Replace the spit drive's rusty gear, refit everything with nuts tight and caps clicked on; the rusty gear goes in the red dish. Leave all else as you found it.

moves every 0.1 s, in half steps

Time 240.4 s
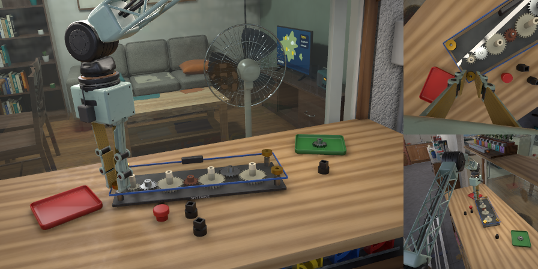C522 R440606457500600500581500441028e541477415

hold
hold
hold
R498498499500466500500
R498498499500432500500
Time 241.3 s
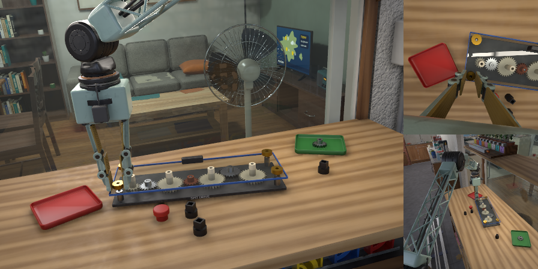C522 R441606457500600500599500515028e541477415

R498498499500414500500
R497498501500414500500
R499498502500414500500
R499498502500416500500
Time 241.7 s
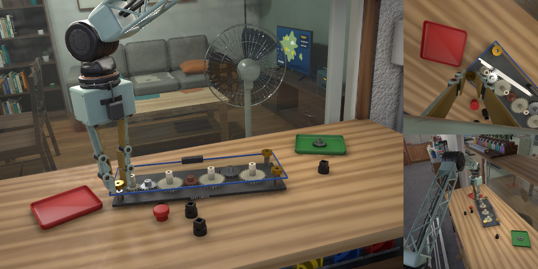C522 R441606457500600500571500570028e541477415

R497498501500416500500
R497498501500414500500
R497498501500414500500
R497498501500416500500
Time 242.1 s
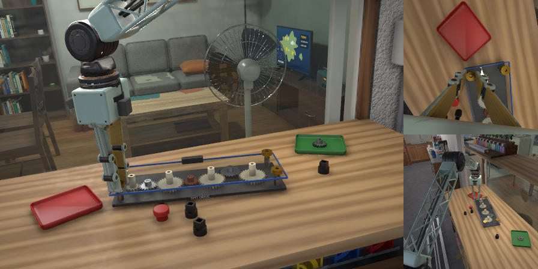C522 R441606457500600500518500598028e541477415

R497498501500416500500
R498498499500414500500
R498498499499414502500
R498498499500416500500
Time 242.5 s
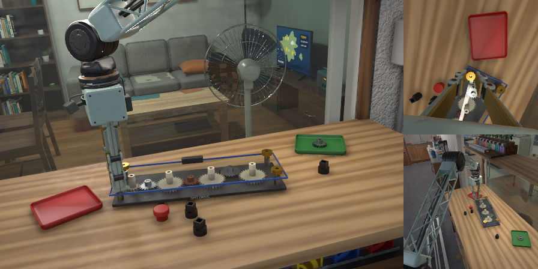C522 R441606457500600500457500590028e541477415

R497498501500416500500
R498498499500414500500
R498498499499416502500
R498498499500416500500
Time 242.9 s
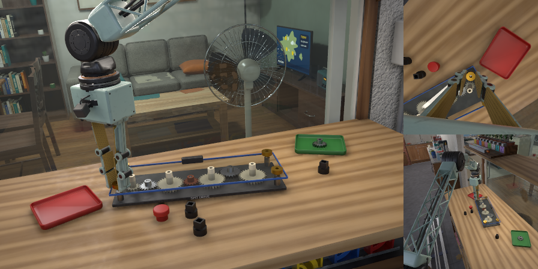C522 R441606457500600500413500549028e541476415

R497498501500416500500
R498498499500414500500
R498498499500416500500
R498498499500416500500
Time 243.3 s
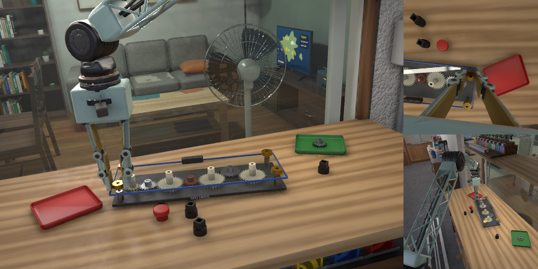C522 R441606457500600500401500489028e541476415

R498498499500416500500
R498498499500416500500
R498498499500416500500
R498498499500428500510
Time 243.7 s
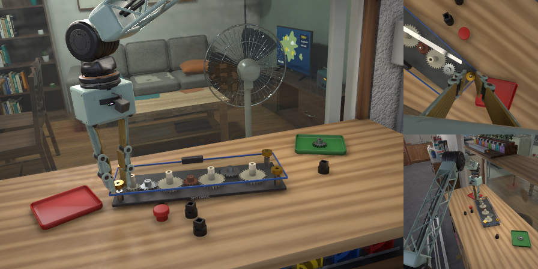C522 R441606457500600500425500434028e541476415

R498498499500460500509
hold
R498498499500498500500
R500498500
